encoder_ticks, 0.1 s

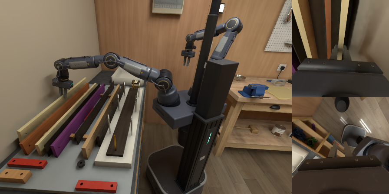R joints -2 0 9 114 -20 71 89, 342 -218 271, 0 1 -100, -94 -34 0, 21. L joints 53 55 -25 25 13 71 87, 383 799 122, 9 18 -98, 47 86 20, 15. Torso joints 586. Base. Camera -620 682 590, 78 -41 -47, -44 -90 4
2028,2047,2156,3345,1816,2858,3058,21,2655,2678,1762,2337,2192,2858,3034,15,586,0,0,2048

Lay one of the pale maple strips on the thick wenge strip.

2029,2046,2155,3346,1816,2856,3057,21,2631,2607,1754,2392,2181,2875,3029,0,586,0,0,2048
